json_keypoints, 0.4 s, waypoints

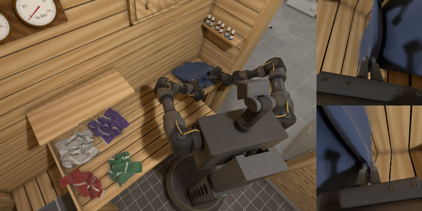R 712 -230 102, 91 14 -39, 39 4 92, 7. L 633 -51 101, 92 -17 -36, -39 -11 -92, 7. Base. Camera -195 446 1189, 52 -14 -85, -23 -97 2
{"right": {"points": [603.0, -246.8, 149.5, 706.6, -230.2, 89.7, 717.3, -229.0, 114.8]}, "left": {"points": [522.8, -30.0, 144.5, 627.4, -52.1, 88.4, 637.9, -49.1, 113.2]}, "base": [0.0, 0.0, 0.000]}

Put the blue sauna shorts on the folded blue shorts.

{"right": {"points": [586.8, -261.1, 135.7, 685.3, -242.0, 68.5, 697.6, -240.2, 92.6]}, "left": {"points": [504.9, -39.2, 130.2, 605.4, -62.8, 67.4, 617.6, -59.1, 91.6]}, "base": [0.0, 0.0, -0.001]}
